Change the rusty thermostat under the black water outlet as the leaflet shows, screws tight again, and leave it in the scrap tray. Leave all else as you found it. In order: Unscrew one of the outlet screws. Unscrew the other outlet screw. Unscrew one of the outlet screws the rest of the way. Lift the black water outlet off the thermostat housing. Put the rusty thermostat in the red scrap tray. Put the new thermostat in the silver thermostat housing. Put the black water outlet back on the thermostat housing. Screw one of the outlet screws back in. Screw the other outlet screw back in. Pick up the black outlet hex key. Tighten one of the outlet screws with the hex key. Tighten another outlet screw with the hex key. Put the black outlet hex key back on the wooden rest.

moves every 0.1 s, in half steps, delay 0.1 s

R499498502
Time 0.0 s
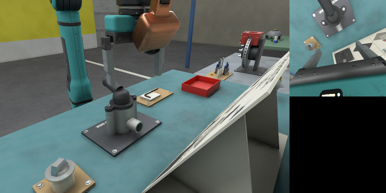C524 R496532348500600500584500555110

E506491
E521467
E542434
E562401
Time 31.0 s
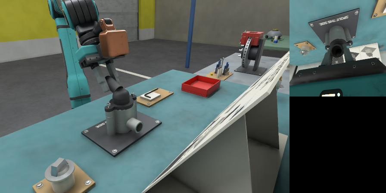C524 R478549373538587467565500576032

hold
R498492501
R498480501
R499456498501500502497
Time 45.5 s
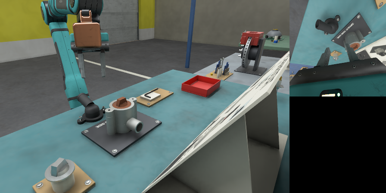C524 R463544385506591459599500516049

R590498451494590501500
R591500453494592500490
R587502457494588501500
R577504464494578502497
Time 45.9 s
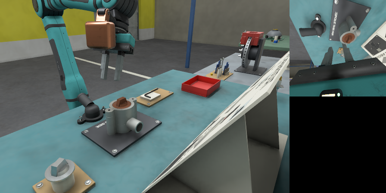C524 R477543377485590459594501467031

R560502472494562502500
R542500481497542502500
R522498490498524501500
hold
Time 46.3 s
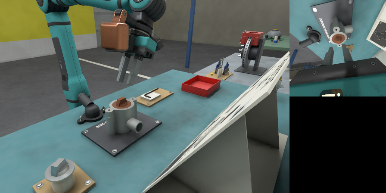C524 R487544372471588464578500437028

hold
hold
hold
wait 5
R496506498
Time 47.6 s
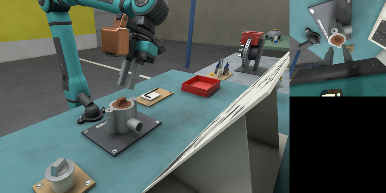C524 R487547371469588465576500435028

R485536486
R489528491
R491520492
R493512495
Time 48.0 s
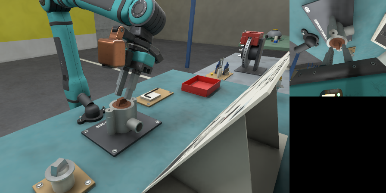C524 R485553368469588465575500434028

hold
hold
R498498501499500498472
hold
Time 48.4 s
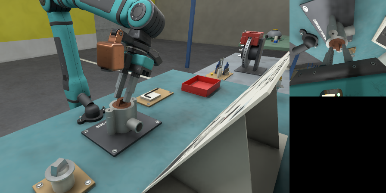C524 R484555367469588465575500434028

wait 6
R500496503
hold
hold
hold
R498486501
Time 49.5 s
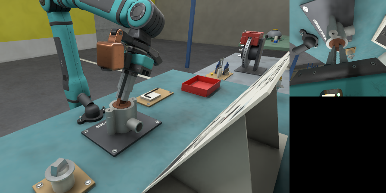C524 R484554368470588465575500434011

R498468501
R500438503500498500500
R505414509500494500500
R533416532503474500500
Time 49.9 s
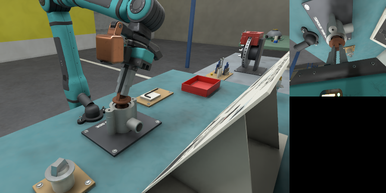C524 R484549368470589465576500435011

R565434561503452500500
R593460585502432499500
R607476597501422497500
R612488601501418497500
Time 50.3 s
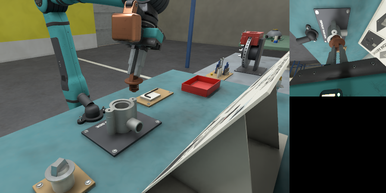C524 R495538377480589459590501457011

R615492602501416497500
R616496605501416498500
R615496608502414498500
R615498611502414498500
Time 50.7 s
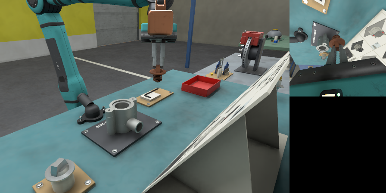C524 R514537394501589454600501503011

R615500611502414498500
R615500611500416498500
R616502612499416497500
R614506613499416497500
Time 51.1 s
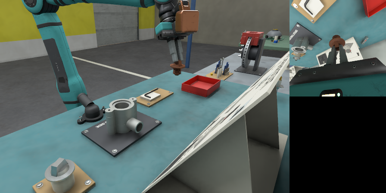C524 R533537411521589460587501549011

R612508614499414497500
R611514614501414498500
R609518614503416500500
R607524613503418498500
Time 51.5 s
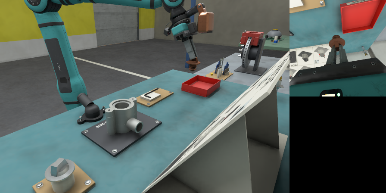C524 R549539427536589471560502580011

R600532606502422496500
R576546585503440497500
R551558556501460498500
R525554530502478498500
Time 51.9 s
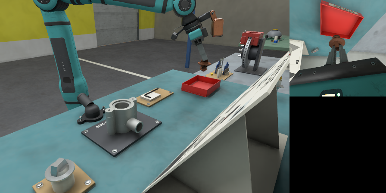C524 R567545445545589491518501598011

R510544513
R501524504
hold
hold
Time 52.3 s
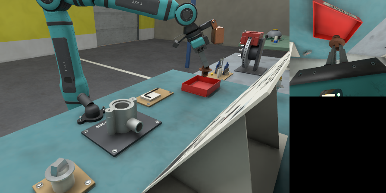C524 R569552448546588494511500599011

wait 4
R496498500
hold
hold
hold
R492506503
R489516505
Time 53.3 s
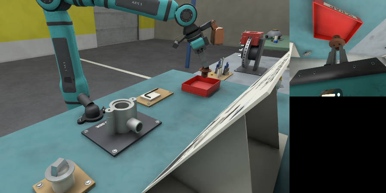C524 R569553448546588495511500599011

R487536506
R487552506500498498500
R490554503
R492548503
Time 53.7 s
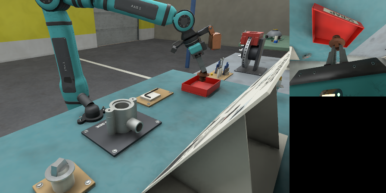C524 R567559449547588495511500599011

R496532502
R496522500
hold
hold
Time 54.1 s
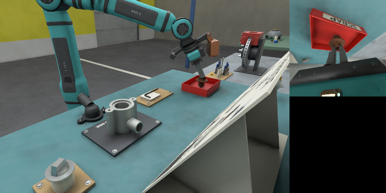C524 R567565449547588495511500599011

hold
hold
R498498502500500500517
hold
hold
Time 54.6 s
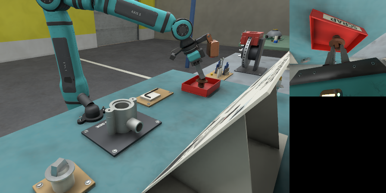C524 R567565449547588495511500599017

hold
R496496500
R492486501
R484472502
R470444501
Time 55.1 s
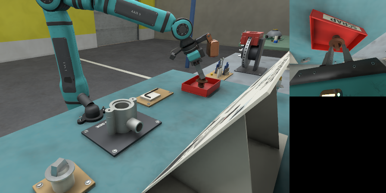C524 R567565449547588495511500599028

R454420499500502500500
R433410479500510502500
R421412454500520502500
R412434426500530502500
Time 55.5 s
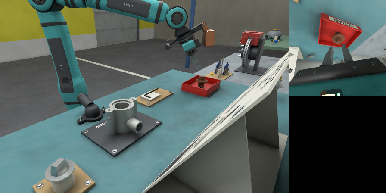C524 R559553447546588494513500599028

R409456405500538502500
R409472389500544502500
R411482382498546500500
R409486380498546501500
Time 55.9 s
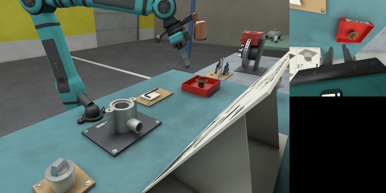C524 R545545432544589485534499594028

R409488379497546499500
R408488380498548501500
R409490379498548501500
R409492380498548501500
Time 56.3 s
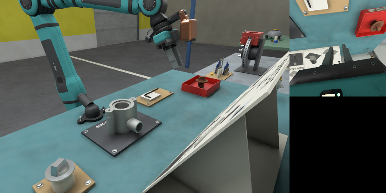C524 R530544412539589474557499582028

R408494379498546501500
R406498380500546503500
R408500381500548503500
R407500380497548503500
